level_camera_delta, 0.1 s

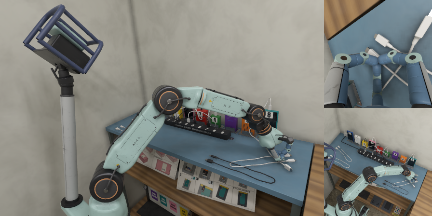R 462 523 683, 55 83 -4, -83 55 5, 3, tips 0 -8 131, 10 3 131, -10 3 131. Base. Camera 527, -4 34 94, 99 11 0

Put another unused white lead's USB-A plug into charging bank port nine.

R502498499500500500497t500500500i497500498m504501498
